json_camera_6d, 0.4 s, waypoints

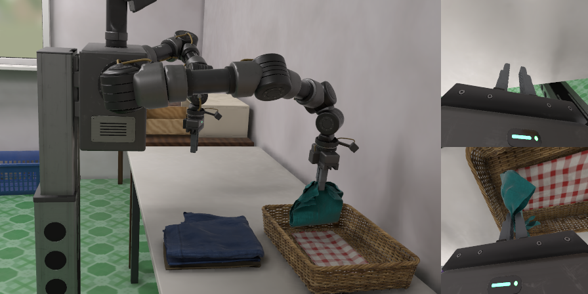R 310 119 1572, -7 94 33, 21 34 -92, 6. L -101 6 1940, -6 97 24, -16 23 -96, 21. Base. Camera 666, 6 -97 -24
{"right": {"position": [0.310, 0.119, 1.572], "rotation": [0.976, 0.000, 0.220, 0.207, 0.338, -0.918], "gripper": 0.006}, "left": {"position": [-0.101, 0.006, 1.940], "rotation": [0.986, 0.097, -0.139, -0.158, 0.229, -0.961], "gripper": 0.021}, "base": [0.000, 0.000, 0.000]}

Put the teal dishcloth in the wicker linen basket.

{"right": {"position": [0.324, 0.219, 1.526], "rotation": [0.978, -0.023, 0.208, 0.185, 0.555, -0.811], "gripper": 0.005}, "left": {"position": [-0.102, 0.006, 1.940], "rotation": [0.986, 0.096, -0.139, -0.158, 0.229, -0.961], "gripper": 0.021}, "base": [0.000, 0.000, 0.000]}
